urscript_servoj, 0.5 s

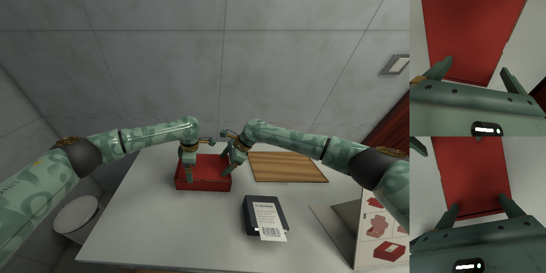R joints 86 27 -92 74 120 -70 -29, 573 -74 899, 3 46 -89, 100 -2 3, 92. L joints 87 15 -90 74 112 -103 1, 544 66 900, 0 1 -100, -100 1 0, 110. Torso joints 317. Base. Head 1 38. Camera 161 2 1366, 79 2 -61, 2 -100 0
servoj([1.5046, 0.4762, -1.6025, 1.2954, 2.0984, -1.2245, -0.4994]) # right
rq_move(42) # right
servoj([1.5206, 0.2664, -1.5624, 1.2956, 1.9620, -1.7993, 0.0219]) # left
rq_move(0) # left
set_torso([0.317])
set_base([0.000, 0.000, 0.0000])
set_head([0.0204, 0.6547])

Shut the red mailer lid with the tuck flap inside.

servoj([1.4941, 0.4733, -1.6017, 1.2892, 2.0854, -1.2142, -0.5079]) # right
servoj([1.5240, 0.2659, -1.5617, 1.2946, 1.9665, -1.8027, 0.0225]) # left
set_base([0.000, 0.000, -0.0003])
